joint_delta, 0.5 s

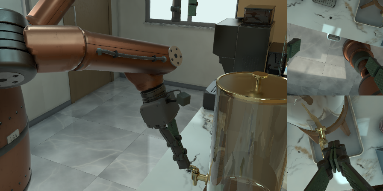R joints 117 3 -99 57 -80 66 -104, 567 253 282, 43 2 -90, 4 -100 -1, 0. L joints -18 137 33 75 133 -105 7, 450 546 597, 0 0 -100, 0 -100 0, 138. Torso joints 513. Camera 770 -383 735, -41 83 -38, 89 45 0

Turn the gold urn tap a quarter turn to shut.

R516525510528507514502500 L501500500501500500501500
